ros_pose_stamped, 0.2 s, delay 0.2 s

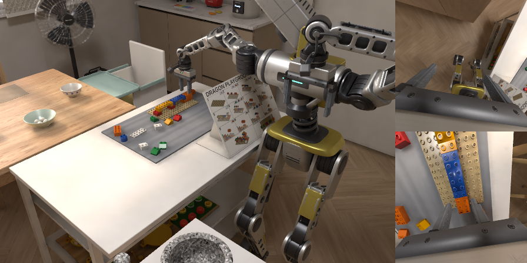R -124 -719 79, 0 0 -100, -2 -100 0, 44. L 308 147 446, 0 0 -100, 0 -100 0, 110. Base. Camera 1193 533 924, -64 -57 -52, -66 75 -1
right_pose: {position: {x: -0.1237, y: -0.7185, z: 0.0793}, orientation: {x: 1.000, y: -0.009, z: -0.002, w: 0.000}}
right_gripper: {position: 0.0443}
left_pose: {position: {x: 0.3083, y: 0.1466, z: 0.4456}, orientation: {x: 1.000, y: 0.000, z: 0.000, w: 0.000}}
left_gripper: {position: 0.1100}
base: {forward: 0.0000, left: 0.0000, turn_left: 0.000}

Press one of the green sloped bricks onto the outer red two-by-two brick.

right_pose: {position: {x: -0.0269, y: -0.7119, z: 0.0984}, orientation: {x: 1.000, y: -0.020, z: 0.001, w: 0.000}}
left_pose: {position: {x: 0.3085, y: 0.1466, z: 0.4456}, orientation: {x: 1.000, y: 0.000, z: 0.000, w: 0.000}}
base: {forward: -0.0002, left: 0.0001, turn_left: 0.000}
